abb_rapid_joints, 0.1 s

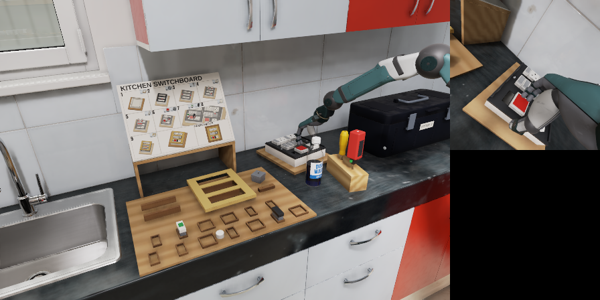R joints 75 58 67 22 10, 263 -694 106, 8 8 -99, 12 -99 -7, 56, tips 15 12 124, 21 81 126, 4 83 126. Torso joints 698. Base. Camera 1047 266 652, -35 -84 -42, -91 41 -6
MoveAbsJ [75.3,57.8,67.1,21.7,9.6], vmax, fine, tool0;
g_MoveTo 55.5;
Set_thumb [15.3,11.7,124.2];
Set_index [21.4,81.1,125.7];
Set_middle [3.8,83.5,125.7];
Set_torso [698.2];
Set_base [0.0,0.0,0.0];

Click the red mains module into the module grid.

MoveAbsJ [75.2,57.8,66.9,23.9,9.8], vmax, fine, tool0;
g_MoveTo 54.2;
Set_thumb [15.2,12.2,124.2];
Set_index [21.5,81.6,125.2];
Set_middle [3.9,81.2,125.7];
Set_base [-0.1,0.0,0.0];
